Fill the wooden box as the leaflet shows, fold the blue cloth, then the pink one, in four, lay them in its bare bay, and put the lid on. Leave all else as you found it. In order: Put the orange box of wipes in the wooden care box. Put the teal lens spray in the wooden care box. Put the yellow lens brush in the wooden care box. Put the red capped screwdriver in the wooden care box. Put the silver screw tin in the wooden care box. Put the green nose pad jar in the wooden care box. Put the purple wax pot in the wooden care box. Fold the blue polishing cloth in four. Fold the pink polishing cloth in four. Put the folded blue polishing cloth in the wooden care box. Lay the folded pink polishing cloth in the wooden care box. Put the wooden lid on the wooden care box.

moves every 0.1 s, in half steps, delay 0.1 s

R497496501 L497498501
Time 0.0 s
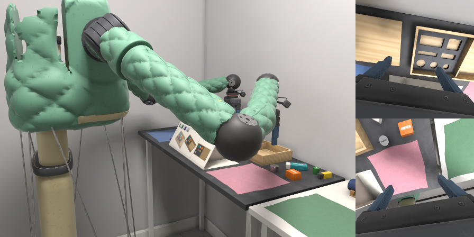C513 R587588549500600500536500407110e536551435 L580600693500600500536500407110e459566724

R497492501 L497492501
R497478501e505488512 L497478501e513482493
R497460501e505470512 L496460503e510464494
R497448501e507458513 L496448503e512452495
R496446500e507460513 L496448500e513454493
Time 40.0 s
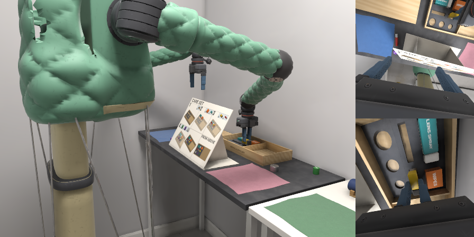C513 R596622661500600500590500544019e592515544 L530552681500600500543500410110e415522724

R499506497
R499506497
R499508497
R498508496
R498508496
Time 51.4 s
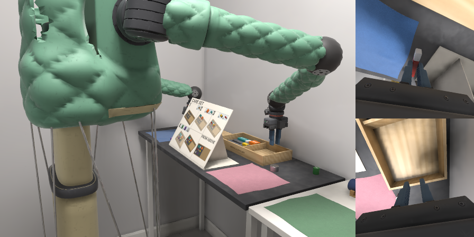C513 R619612614500600500590500544026e612504497 L518618710480597487554500416013e406529706

hold
R500500493 L500496496
hold
L499496497
hold
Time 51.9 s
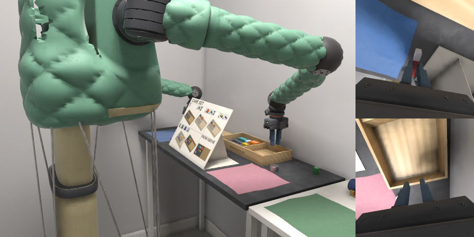C513 R619613613500600500590500544026e612505497 L518618710480597487554500416013e406529706

hold
Le518504502
Le521488508
Le523480512
Le527480513
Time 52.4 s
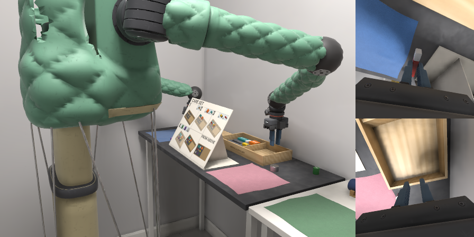C513 R619613613500600500590500544026e612505497 L518618710480597487554500416013e407525708

Le526480512
Le524480511
Le524482511
Le524480511
Le525482509
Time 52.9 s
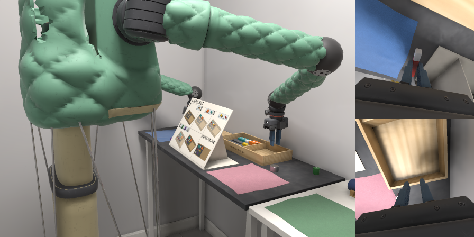C513 R619613613500600500590500544026e612505497 L518618710480597487554500416013e410517711

Le526486507
Le526486507
Le528484508
Le528484508
Le526484507
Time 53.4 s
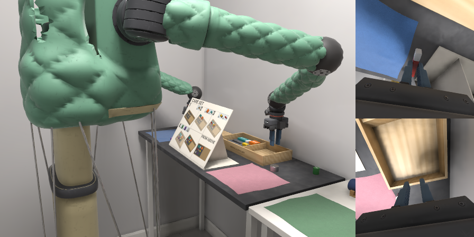C513 R619613613500600500590500544026e612505497 L518618710480597487554500416013e413510714

Le529484507
Le529484507
Le527488506
Le527486506
Le532484506
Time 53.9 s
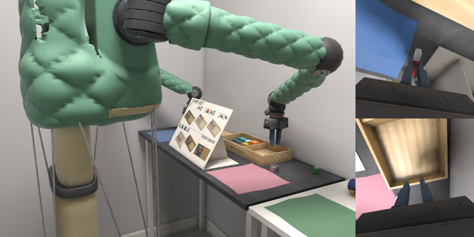C513 R619613613500600500590500544026e612505497 L518618710480597487554500416013e416503716

Le532484506
Le530486505
hold
Le525500502
hold
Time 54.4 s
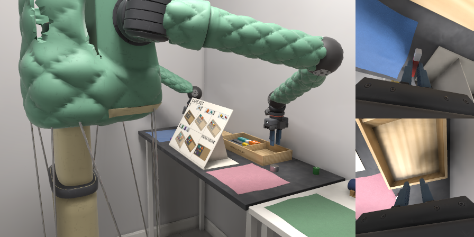C513 R619613613500600500590500544026e612505497 L518618710480597487554500416013e419499717

hold
hold
L504492505501504498500
L513486513501510498500
L526478526499520497500
L540472538500530496500
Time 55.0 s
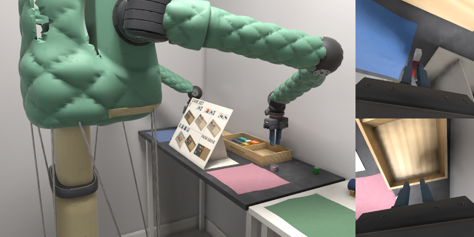C513 R619613613500600500590500544026e612505497 L520616712480597488550500413013e420498717

L559466545502540494500
L568466541502550494500e568504501
L576466530502556494500e578500500
L578470512503556495500e578504497
L581478492503558495500
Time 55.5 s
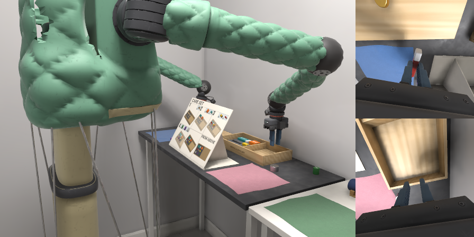C513 R619613613500600500590500544026e612505497 L537609723482598496509498400013e434497717

L579486472505558496500
L582492450504558498500
L575498434503556499500
L574504421504554500500e595518482
L573506416504552500500e597516479
